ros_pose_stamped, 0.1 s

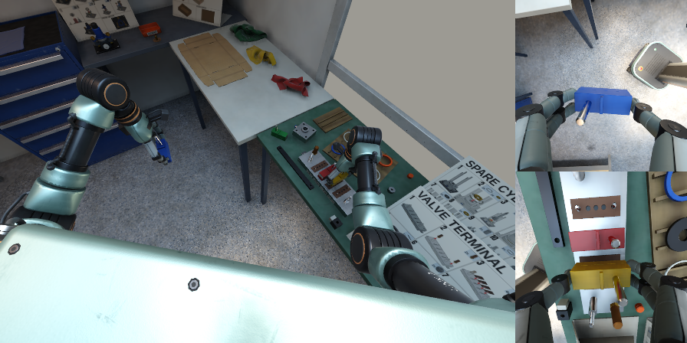R 558 -233 78, 0 -1 -100, 64 -77 1, 71, tips 0 -45 145, 12 43 146, -12 44 146. L 452 371 268, 10 -7 -99, -86 -51 -5, 71, tips 0 47 146, 12 -42 146, -12 -42 147. Base. Camera 122 12 788, 50 8 -86, 17 -99 0
right_pose: {position: {x: 0.5582, y: -0.2326, z: 0.0782}, orientation: {x: 0.940, y: 0.340, z: 0.000, w: 0.006}}
right_gripper: {position: 0.0712}
right_thumb: {thumb_x: 0.0000, thumb_y: -0.0447, thumb_z: 0.1454}
right_index: {index_x: 0.0115, index_y: 0.0435, index_z: 0.1463}
right_middle: {middle_x: -0.0115, middle_y: 0.0438, middle_z: 0.1464}
left_pose: {position: {x: 0.4522, y: 0.3714, z: 0.2677}, orientation: {x: 0.868, y: -0.493, z: 0.060, w: 0.006}}
left_gripper: {position: 0.0713}
left_thumb: {thumb_x: 0.0000, thumb_y: 0.0467, thumb_z: 0.1455}
left_index: {index_x: 0.0115, index_y: -0.0417, index_z: 0.1463}
left_middle: {middle_x: -0.0115, middle_y: -0.0416, middle_z: 0.1467}
base: {forward: 0.0000, left: 0.0000, turn_left: 0.000}

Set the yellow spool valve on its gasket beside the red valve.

right_pose: {position: {x: 0.5576, y: -0.2323, z: 0.0788}, orientation: {x: 0.940, y: 0.342, z: 0.002, w: 0.007}}
right_gripper: {position: 0.0564}
right_thumb: {thumb_x: 0.0000, thumb_y: -0.0333, thumb_z: 0.1443}
right_index: {index_x: 0.0115, index_y: 0.0333, index_z: 0.1456}
right_middle: {middle_x: -0.0115, middle_y: 0.0348, middle_z: 0.1458}
left_pose: {position: {x: 0.4513, y: 0.3714, z: 0.2684}, orientation: {x: 0.868, y: -0.493, z: 0.060, w: 0.006}}
left_gripper: {position: 0.0564}
left_thumb: {thumb_x: 0.0000, thumb_y: 0.0351, thumb_z: 0.1447}
left_index: {index_x: 0.0115, index_y: -0.0321, index_z: 0.1455}
left_middle: {middle_x: -0.0115, middle_y: -0.0318, middle_z: 0.1459}
base: {forward: -0.0002, left: -0.0001, turn_left: 0.000}
